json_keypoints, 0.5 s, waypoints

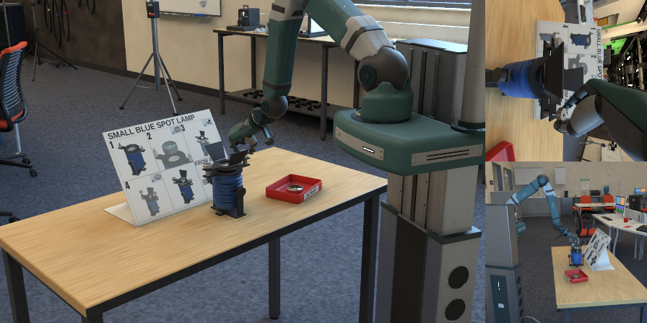R 216 -506 183, -32 -49 -81, 84 -54 0, 12, tips 15 28 124, 15 65 125, 7 44 66. Base. Camera 846 1191 745, -33 -89 -31, -94 35 -2
{"arm": {"points": [254.8, -447.0, 280.4, 202.9, -497.7, 183.5, 229.5, -515.0, 183.5], "thumb": [14.8, 27.7, 124.3], "index": [15.4, 64.7, 125.4], "middle": [6.9, 44.0, 65.6]}, "base": [0.0, 0.0, 0.000]}

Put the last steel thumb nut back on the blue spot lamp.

{"arm": {"points": [254.8, -447.2, 276.9, 207.8, -501.1, 179.9, 224.6, -512.0, 179.9], "thumb": [14.9, 32.9, 123.2], "index": [16.1, 59.3, 124.3], "middle": [6.9, 44.0, 65.8]}, "base": [0.1, 0.0, 0.001]}
